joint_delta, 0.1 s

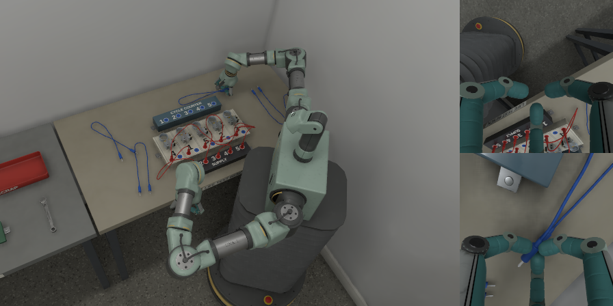R joints 87 89 -102 97 -127 83 -136, 376 -608 37, 11 -16 -98, 55 -81 19, 9, tips 0 -14 131, 9 7 131, -9 7 131. L joints 91 42 -76 127 -125 125 78, 382 167 186, 0 0 -100, 81 58 0, 24, tips 0 20 133, 17 -10 132, -17 -10 133. Torso joints 378. Base. Camera 251 846 1540, 1 -58 -81, -98 -18 11

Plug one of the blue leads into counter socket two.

R501501501501499504499491t500505497i498494497m501494497 L500500500500500500500501t500500500i500500501m500500500 B500500500
